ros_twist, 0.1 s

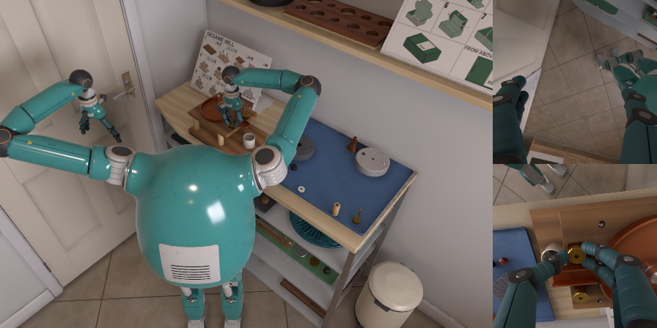R 432 -98 147, 0 1 -100, 69 73 0, 15, tips 0 -15 144, 12 17 146, -12 16 146. L 251 378 239, 0 -1 -100, -35 -94 1, 126, tips 0 75 145, 12 -74 147, -12 -74 147. Base. Camera -797 -186 1198, 69 2 -73, 2 -100 0

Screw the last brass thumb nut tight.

right_twist: {linear: {x: 0.000, y: 0.000, z: 0.000}, angular: {x: 0.00, y: 0.00, z: -2.04}}
right_gripper: {position: 0.000}
right_thumb: {thumb_x: 0.000, thumb_y: 0.000, thumb_z: 0.000}
right_index: {index_x: 0.000, index_y: 0.000, index_z: 0.000}
right_middle: {middle_x: 0.000, middle_y: 0.000, middle_z: 0.000}
left_twist: {linear: {x: 0.000, y: 0.000, z: 0.000}, angular: {x: 0.00, y: 0.00, z: 0.00}}
left_gripper: {position: 0.126}
left_thumb: {thumb_x: 0.000, thumb_y: 0.000, thumb_z: 0.000}
left_index: {index_x: 0.000, index_y: 0.000, index_z: 0.000}
left_middle: {middle_x: 0.000, middle_y: 0.000, middle_z: 0.000}
cmd_vel: {linear: {x: 0.000, y: 0.000}, angular: {z: 0.00}}
